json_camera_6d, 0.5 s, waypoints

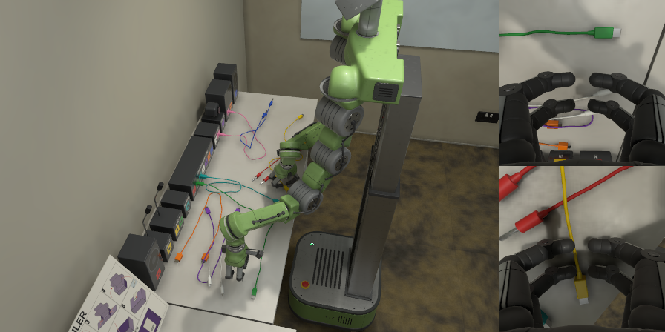R 145 70 1921, -5 53 85, 94 -27 22, 13, tips 19 -15 131, 18 14 130, -18 14 130, -18 -15 130. L -38 366 1529, 4 71 70, -23 69 -69, 14, tips 19 15 130, 18 -15 130, -18 -16 130, -18 15 130. Base. Camera 2249, -4 -72 -70
{"right": {"position": [0.145, 0.070, 1.921], "rotation": [-0.344, -0.806, 0.481, 0.938, -0.269, 0.219], "gripper": 0.013, "thumb": [0.019, -0.015, 0.131], "index": [0.018, 0.014, 0.130], "middle": [-0.018, 0.014, 0.130], "ring": [-0.018, -0.015, 0.130]}, "left": {"position": [-0.038, 0.366, 1.529], "rotation": [0.972, 0.137, -0.193, -0.233, 0.686, -0.689], "gripper": 0.014, "thumb": [0.019, 0.015, 0.130], "index": [0.018, -0.015, 0.130], "middle": [-0.018, -0.016, 0.130], "ring": [-0.018, 0.015, 0.130]}, "base": [0.000, 0.000, 0.000]}

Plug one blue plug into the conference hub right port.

{"right": {"position": [0.145, 0.055, 1.907], "rotation": [-0.340, -0.807, 0.482, 0.939, -0.267, 0.216], "gripper": 0.014, "thumb": [0.019, -0.015, 0.131], "index": [0.018, 0.015, 0.131], "middle": [-0.018, 0.015, 0.130], "ring": [-0.018, -0.015, 0.130]}, "left": {"position": [-0.038, 0.366, 1.529], "rotation": [0.972, 0.136, -0.193, -0.233, 0.686, -0.689], "gripper": 0.014, "thumb": [0.019, 0.015, 0.130], "index": [0.018, -0.016, 0.131], "middle": [-0.018, -0.015, 0.130], "ring": [-0.018, 0.016, 0.131]}, "base": [0.000, 0.000, 0.000]}
